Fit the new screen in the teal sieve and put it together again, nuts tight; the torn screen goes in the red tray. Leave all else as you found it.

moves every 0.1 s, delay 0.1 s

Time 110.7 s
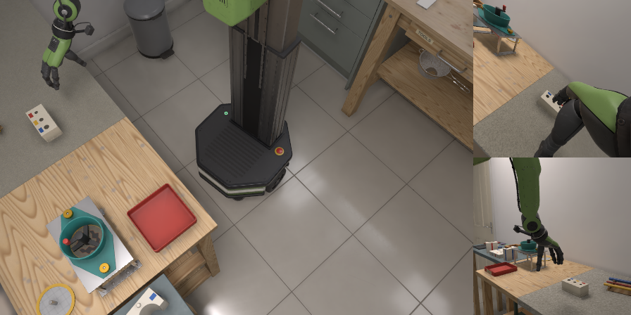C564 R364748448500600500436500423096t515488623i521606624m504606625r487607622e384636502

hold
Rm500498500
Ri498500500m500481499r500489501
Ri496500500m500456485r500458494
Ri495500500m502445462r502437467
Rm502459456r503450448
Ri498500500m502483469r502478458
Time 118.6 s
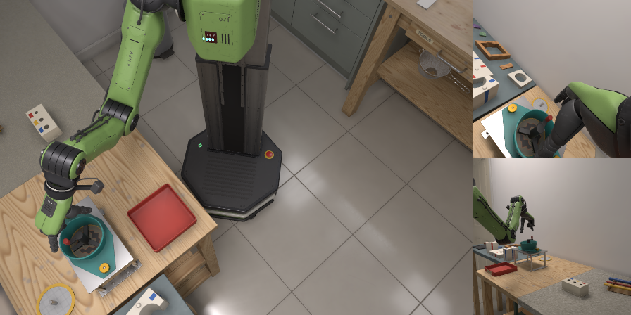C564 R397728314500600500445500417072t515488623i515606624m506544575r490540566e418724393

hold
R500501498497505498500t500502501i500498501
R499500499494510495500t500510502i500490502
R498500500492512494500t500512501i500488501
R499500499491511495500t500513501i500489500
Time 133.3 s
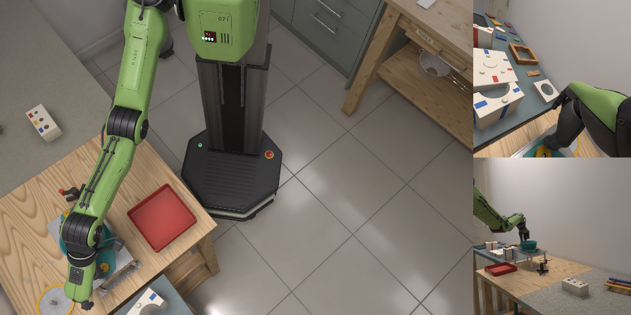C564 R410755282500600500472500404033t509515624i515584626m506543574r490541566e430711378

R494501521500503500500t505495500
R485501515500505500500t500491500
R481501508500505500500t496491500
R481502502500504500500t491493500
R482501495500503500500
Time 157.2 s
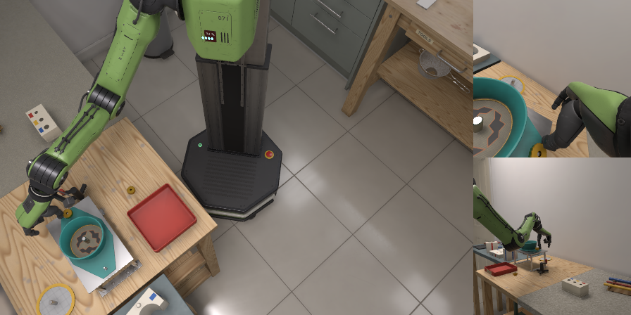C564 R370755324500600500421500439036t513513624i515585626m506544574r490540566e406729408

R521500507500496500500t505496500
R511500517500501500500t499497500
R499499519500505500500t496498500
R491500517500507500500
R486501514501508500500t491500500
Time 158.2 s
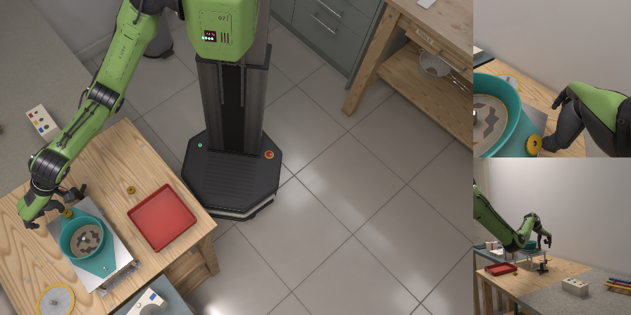C564 R368755328500600500417500444038t511511624i515585626m506544574r490540566e404730412

R517499482500490500500t505498501
R521499492500492500500t505496500
R520500507t506494500
R513501517499501500500t504492500
R502501521500505500500t500490500
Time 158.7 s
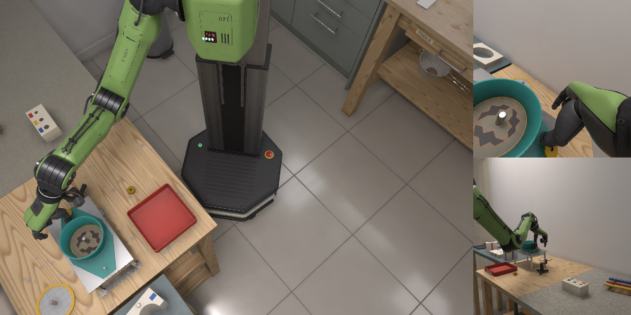C564 R376754324500600500424500435034t519515624i515585626m506544574r490540566e408730408

R492501520500507500500t497491500
R486501516501508500500t494494499
R483501508501507500500t492500500
R482500499500505500500t493504500
R487499489500501500500t497506500
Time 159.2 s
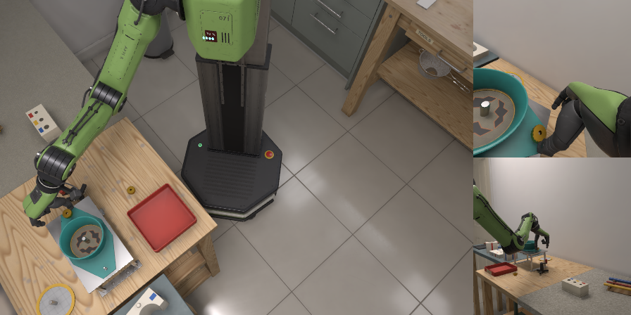C564 R371755331500600500417500444047t514502624i515585626m506544574r490540566e405731414

R495499481500496500500t500507500
R506500479500492500500t502506500
R516500482499491500500t506503501
R522500493500492500500t506499501
R520500508t504498500
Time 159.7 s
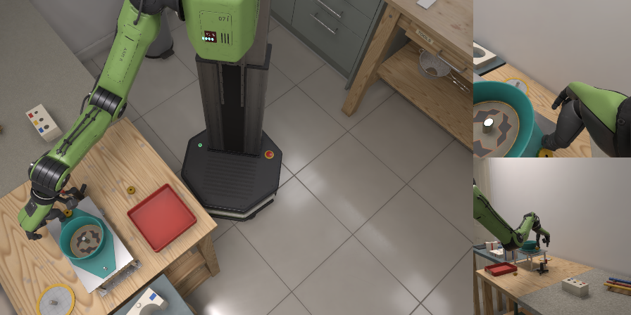C564 R373755322500600500423500437037t513512624i515585626m506544574r490540566e407729407

R511500517500501500500t502498500
R499500520500505500500t500498500
R491500517500507500500t497497500
R486501514500508500500t494500500
R488501512500507500500t494504500
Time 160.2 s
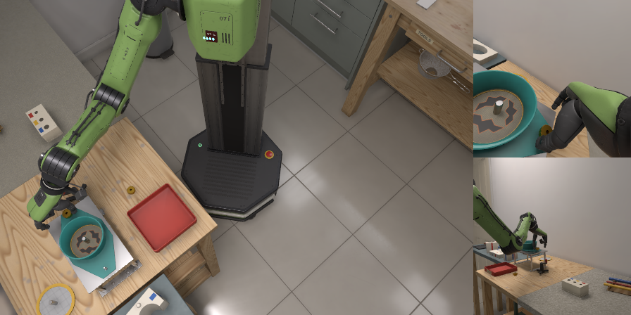C564 R375754330500600500420500441045t519504624i515585626m506544574r490540566e407732413

R495501514500505500500t496506500
R509500511500500500500t500499500i500492500
R524498502500493500500t501502500i500498500
R526498496500491500500t501507500i500494500m500500498r500500498
R515499496500494500500i500495500m499500500r500499500
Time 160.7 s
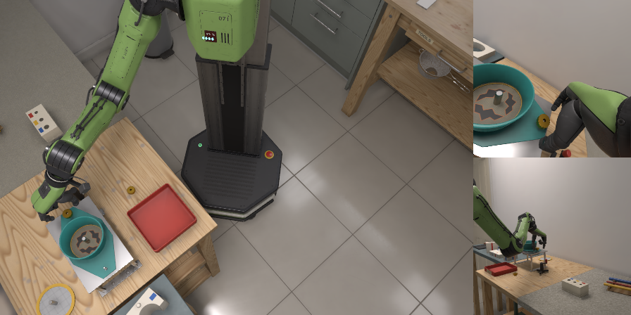C564 R379754334500600500420500440038t515508624i515580626m506544574r490540566e406734417

R504500498i500495500r500500501
Rt501503500i500497500m500500501r500500501
Rt501503500i500494500
Rt500504500
Rt500504500i500494500
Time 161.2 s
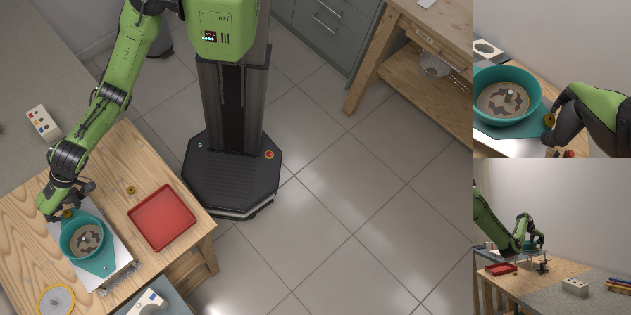C564 R381754333500600500422500438026t515517624i515573626m506543574r490540566e408735417

Rt500504500i500494500
Rt500504500i500494500
Rt500504500i500494500
Rt500504500i500493500
Rt500504500i500498499
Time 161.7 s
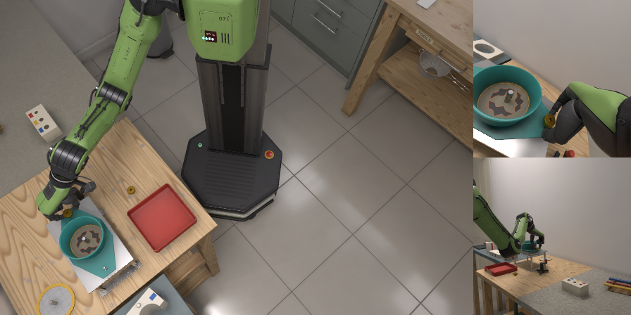C564 R381754333500600500422500438017t515523624i515565626m506543574r490540566e408735417

Rt500505500i500499499
Rt500505500
Rt500505500
Rt500505500
Rt499502499i500496499
Rt500506498i501491498m500500498r500500498
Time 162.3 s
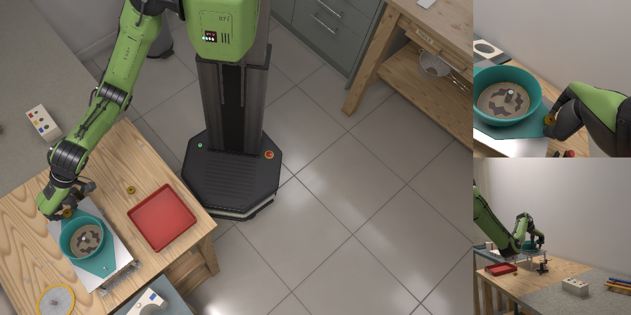C564 R381754333500600500422500438011t516529625i515565626m506544574r490540566e408735417

Rt501510497i502487496m500500497r500500497
Rm500500497r500500497
Rt501511497i502488496m500500497r500500497
Rm500500497r500500497
Rm500500497r500500497
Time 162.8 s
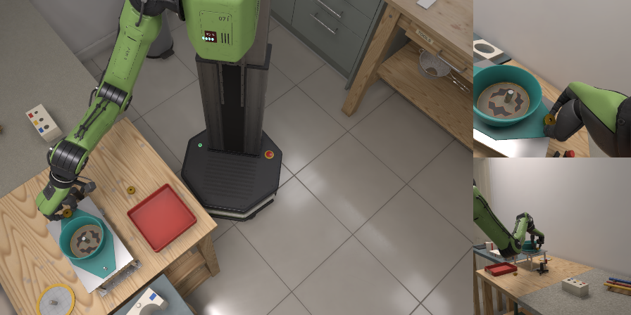C564 R381754333500600500422500438009t515529624i516563625m506544571r490540563e408735417

Ri501488497m500500497r500500497
hold
R500495500m500500497r500501497
R500486500500501500500
R503476505500503500500m500500497
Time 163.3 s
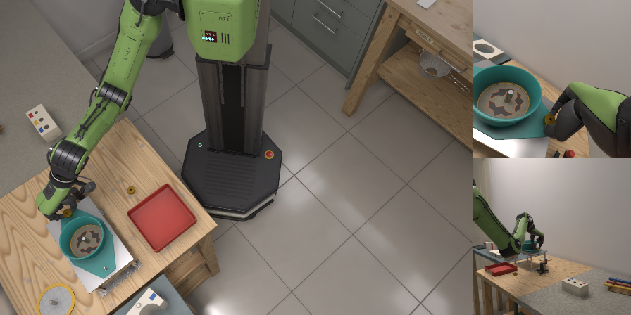C564 R381754333500600500422500438009t515530624i515564626m507544567r490541558e408735417

R508470514500504500500r500501499
R514474525500504500500
R521486537501504500500m500501499r500501499
R524502544
R524516543
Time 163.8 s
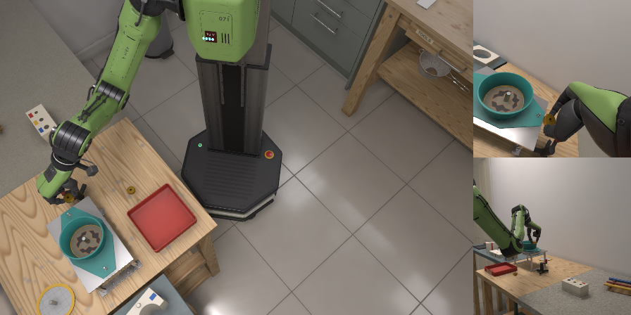C564 R386742343500600499418499443009t515530624i515564626m507544563r490542556e406735419

R521528538501498500500
R518538532500495500500
R516543528500492500500
R516545526500490499500
R515546525501489499500
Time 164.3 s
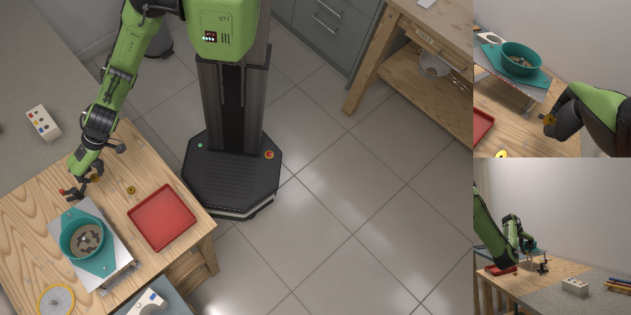C564 R396757362499600499421499438010t515530624i515564626m507545563r490542556e408741444

R514547523501488499500
R511545517500488500500
R507541510499489500500
R503533504500492500500
R502522501500496500500
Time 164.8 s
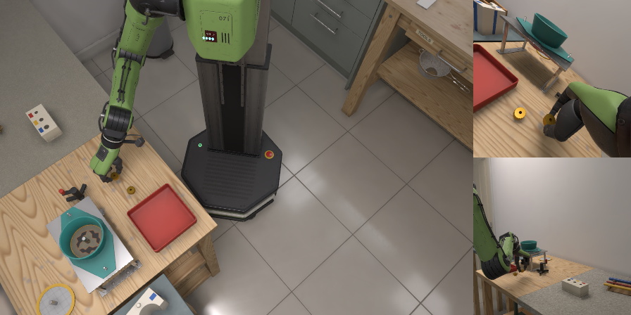C564 R402780372500600500436500423010t515530624i515564626m507545563r490542556e414742465

R501511500500498500500
R501504500
Rt500505499i501494499
R500500500t500499500i500499500
Rt500498500i500501500
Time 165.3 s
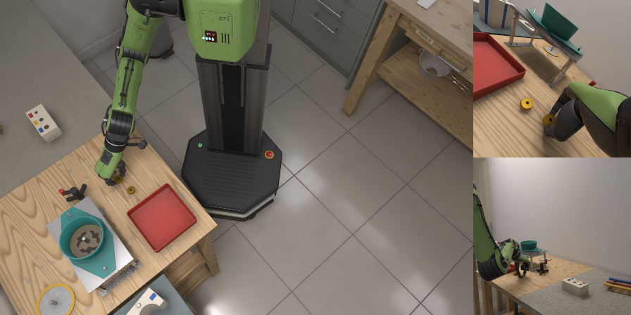C564 R402786372500600500439500421010t515529624i515564626m507545563r490542556e416743466

Rt500497500i500503500
Rt500497500i500504500
Rt500493500i500508500m500500502r500499502
Rt500495500m500499506r500499505
Rt500496500m500500506r500499506
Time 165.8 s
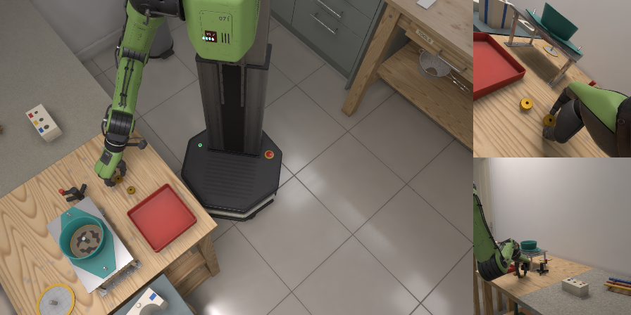C564 R402786372500600500439500421018t515524624i515569626m507545563r490542556e416743466

Rm500500506r500499506
Rm500499505r500499505
Rm500499504
Rm500499503r500500502
hold
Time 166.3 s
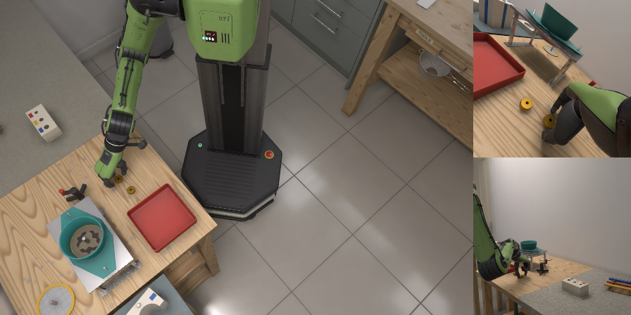C564 R402786372500600500439500421023t515520624i515574626m507543573r490540565e416743466

hold
R500484500500503500500t500492500i500507499
R500467500500507500500t500484500i500516499
R500454499500510500500t500477500i500523500
R501449499500511500500t500474499i500525499
R500447494500511500500
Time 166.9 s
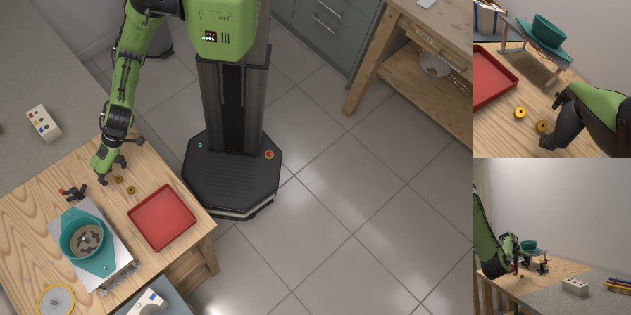C564 R402775372500600500433500426045t515506625i515589626m507543574r490540566e413742463

R499449487500510500500
R498455474501505500500
R498462463501500500500
R497467456501496500500
R497470454500494500500
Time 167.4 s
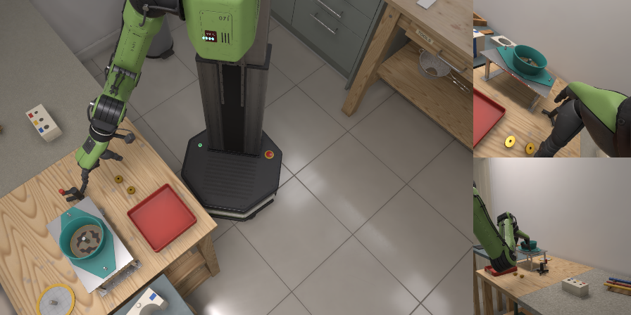C564 R401750362500600500424500435071t515488623i515605624m507543574r490540566e411742440

R496474452500492500500
R496478450500491500500
R496486448500490500500
R497494446499490500500
R497500447499490500500
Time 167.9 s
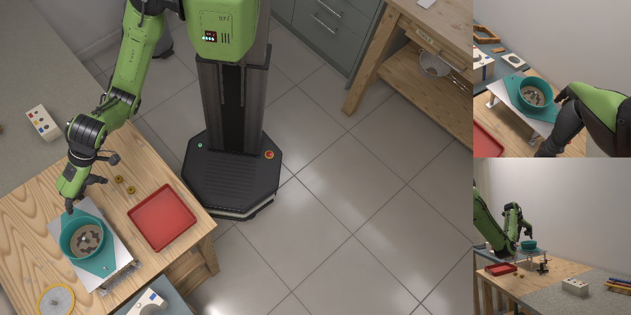C564 R399738337500600501434501425071t515488623i515605624m507543574r490540566e415736412

R497503450499491501500
R497510462499493501500
R498516476499495501500
R499514489
hold
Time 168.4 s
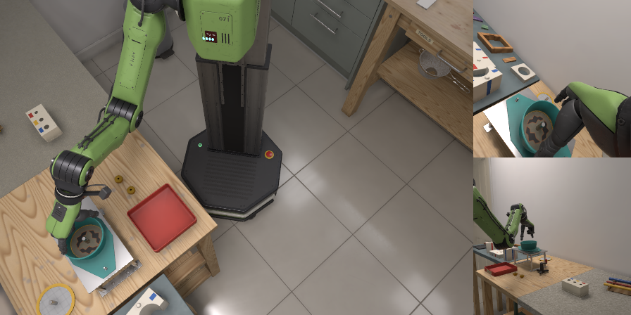C564 R398741315500600501446501416071t515488623i515605624m507543574r490540566e420729398

hold
hold
hold
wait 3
Ri500501500
Rt500497499i501505498m499502506r500500502
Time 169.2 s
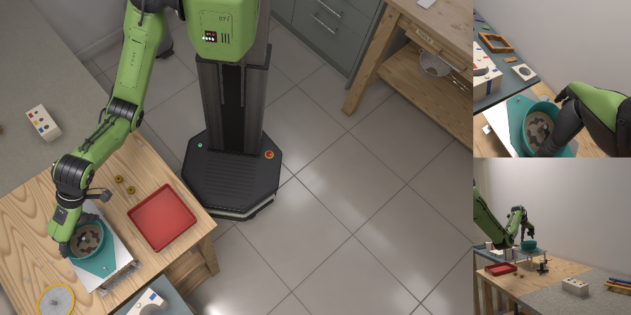C564 R398743314500600500447500416071t515488623i515605624m507543574r490540566e420730398

Rt499489494i503513493m498515526r499502518
Rt499482489i505522486m497550540r497529544
Rt499481486i505517488m498571529r496566544
Rt501487489i503514488m500566508r498581520
Ri502507492r501557497
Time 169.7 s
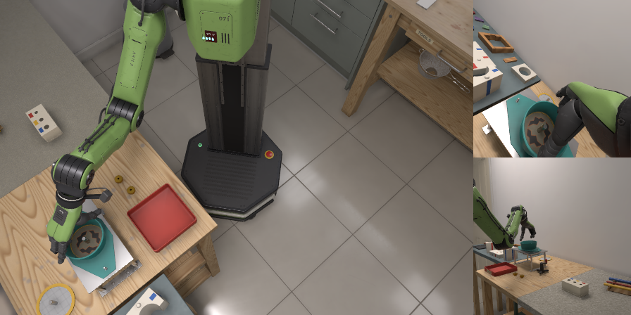C564 R398743314500600500446500416096t514470613i519624615m504588616r487567611e420730398

Ri501504495m500519493r502525492
Rr501512493
R500502500t500504504i500493506m500498504r500500502
R500510500i500495504m500496504
R500518500500500500500t500505504i500495504m500495504r500496504
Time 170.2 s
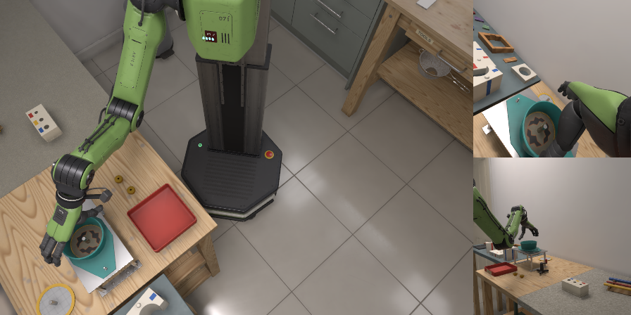C564 R398743314500600500447500416096t515464607i521628608m504629610r488628607e420730399

R500517500t500505504i500496503m500496503r500498502
R500512500
hold
Rt500501500i500498501
Rt500501500i500499501m500499501r500499501
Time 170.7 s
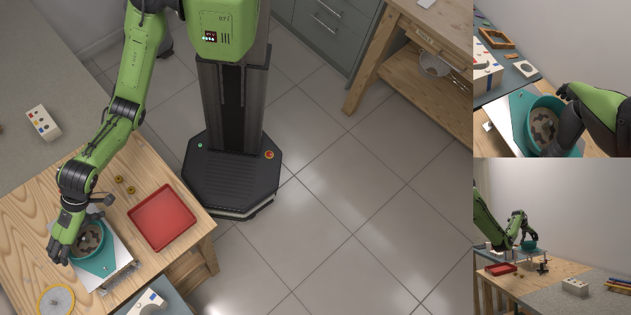C564 R398750314500600500447500415096t516471613i521621614m504622615r488623611e421732401

Rt500507504i500491506m500491506r500490507
Rt500509506i500489508m500488508r499488508
Ri500488508m500488508r499487508
Rt500506503i500487506m500488504r500488505
Rt500504502i500498500m500487502r500488502
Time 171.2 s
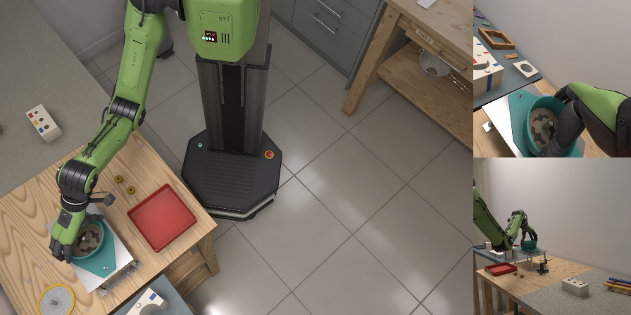C564 R398750314500600500447500415096t515480619i521611622m504609624r487610620e421732401

Rt500501501i500495502m500500499r500495501
R501501501t500501499i500494502m500501500r500499500
R501501502500500500500t500508502i499491504m500499501r500499501
R501501501t500508502i499490503m500496501
Rt500508502i499487504m500493501r501497501
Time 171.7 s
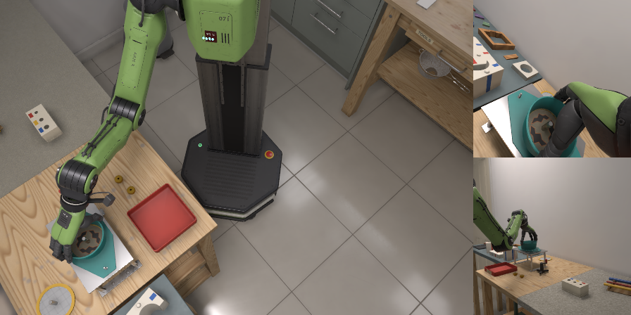C564 R397750313500600499447499415096t516482619i521609623m504607625r487604621e420732401

Rt499509502m500493501
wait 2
R501496501t499508502
R501488501
R500475500500501500500
R500463501
R494457503500504500500
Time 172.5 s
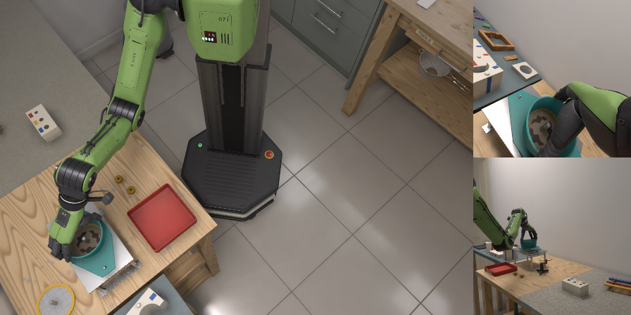C564 R397745314500600500446500416096t515483620i522609623m504607625r487605622e420731399

R483458507500508500500
R469469510500513500500
R459486514500516500500
R454501517500518500500
R453510518500518500500
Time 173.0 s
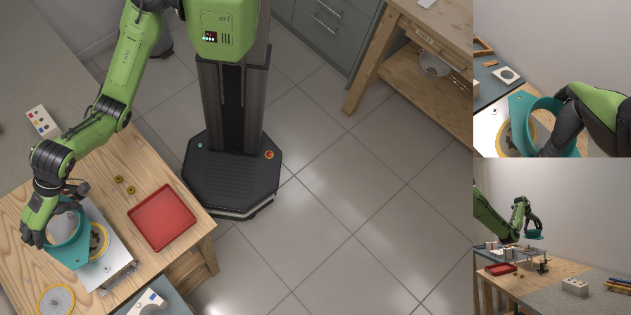C564 R386729317500600499433500426096t516483620i521609623m504606625r487604622e412723396

R452515518500518500500
R452519518500518500500t497508502m501494501
R451521518500517501500
R452522518500516501500
R453522518500515501500
